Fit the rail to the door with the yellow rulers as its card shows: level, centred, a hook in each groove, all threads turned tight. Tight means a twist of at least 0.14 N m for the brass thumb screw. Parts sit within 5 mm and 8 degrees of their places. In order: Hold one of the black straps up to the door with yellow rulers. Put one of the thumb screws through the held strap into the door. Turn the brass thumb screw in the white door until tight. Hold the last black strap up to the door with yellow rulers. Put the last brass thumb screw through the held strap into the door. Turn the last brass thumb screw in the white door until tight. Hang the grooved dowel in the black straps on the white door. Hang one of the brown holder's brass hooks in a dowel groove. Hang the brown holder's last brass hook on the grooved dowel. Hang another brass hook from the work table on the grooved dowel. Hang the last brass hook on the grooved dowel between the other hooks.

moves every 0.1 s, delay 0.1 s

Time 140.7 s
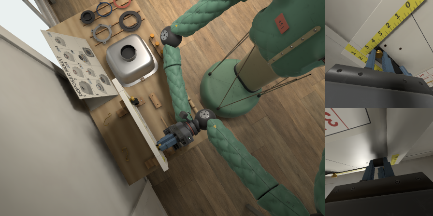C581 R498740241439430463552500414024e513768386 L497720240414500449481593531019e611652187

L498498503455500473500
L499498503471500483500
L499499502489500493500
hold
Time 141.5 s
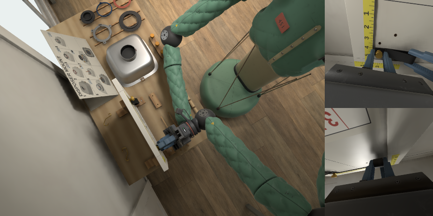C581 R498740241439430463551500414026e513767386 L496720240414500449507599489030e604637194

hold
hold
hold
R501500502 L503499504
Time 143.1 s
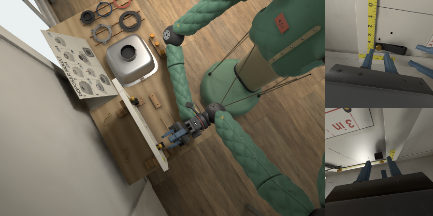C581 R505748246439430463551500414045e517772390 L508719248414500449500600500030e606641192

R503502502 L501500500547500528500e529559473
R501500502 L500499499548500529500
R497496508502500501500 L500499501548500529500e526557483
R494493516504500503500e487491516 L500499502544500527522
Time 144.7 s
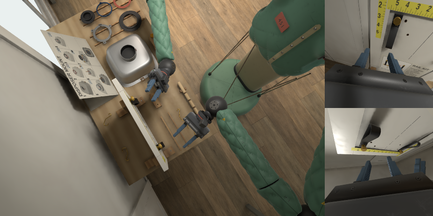C581 R485731298466450421543567439045e494730461 L518737246433534435432508573052e624689181

R498496507 L512519499516491498500
R500498502501500501500 L513519498517490498500
L514519499517490499500
R501498500 L513518501516491499500
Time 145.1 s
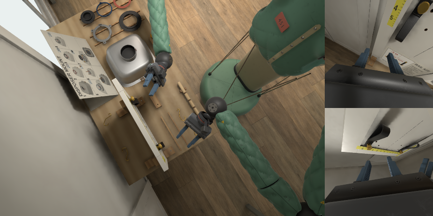C581 R484730301468452418541571443045e495724468 L524747246444554437422491562052e629699181

L514518502516490498500
L515519503516490498500
L515519504515489498500
L515518505514489498500e506514502
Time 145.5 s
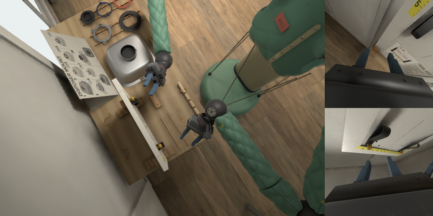C581 R484730301468452418541571443045e495724468 L529754247453567443415481548052e632704181

L516518507514488498500e505513502
L516518508514488498500
L517519509514487498500
L517518510513487497500
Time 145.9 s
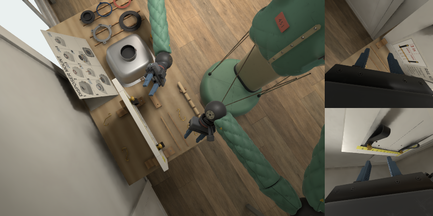C581 R484730301468452418541571443045e495724468 L535762250465579451407476528052e636710181

L518518512513487497500
L518518513513487497500
L519519514513486497500
L518518515512486497500
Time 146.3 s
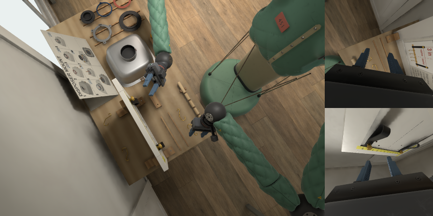C581 R484730301468452418541571443045e495724468 L543772256478590463403477501052e640719183

L518518515512486496500
L518517514512486496500
L518518515512486497500
L518517515512486497500
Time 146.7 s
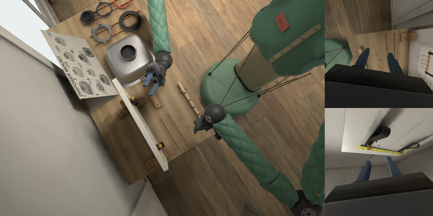C581 R484730301468452418541571443045e495724468 L550780262490596476404484478052e644727186

L518517516513486497500
L518517515513486497500
L517518515512487497500
L515520513511488497500
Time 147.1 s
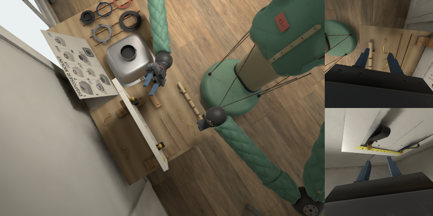C581 R484730301468452418541571443045e495724468 L556787267497599490409493459052e650732187

L511523509507492498500e510510504
L506525505504495499500
L503521502
L502515501
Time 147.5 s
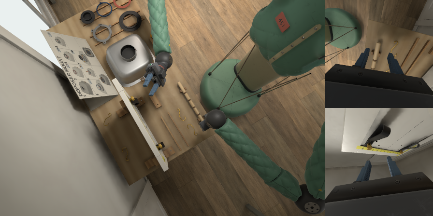C581 R484730301468452418541571443045e495724468 L560798271500600500414500449052e655737189

L501507500
hold
hold
hold
hold
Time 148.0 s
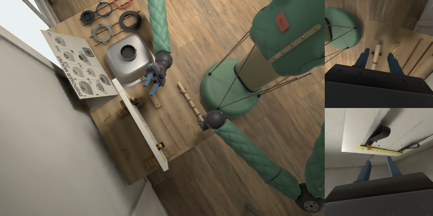C581 R484730301468452418541571443045e495724468 L560800271500600500414500449052e656738189

hold
R503499499 L501499499
hold
R502498499
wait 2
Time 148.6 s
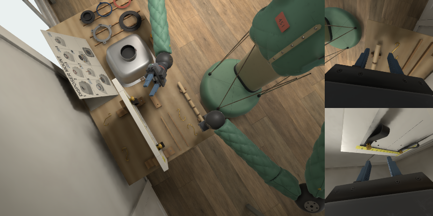C581 R484730301468452418541571443045e495725468 L560800271500600500414500449052e656738189

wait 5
L502502500500500500484
L502506500
L502512500
L502516500
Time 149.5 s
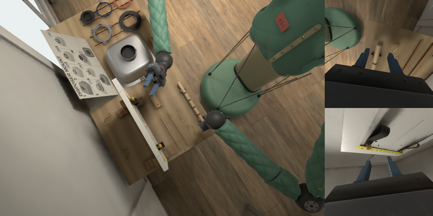C581 R484730301468452418541571443045e495725468 L560802271500600500414500449037e657739190

L502517500
L502515500
L502512501
L501510501
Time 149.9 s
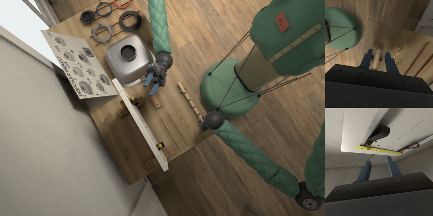C581 R484730301468452418541571443045e495725468 L561808271500600500414500449036e657741191

L501508500
L501507500
L501505500
L501503500
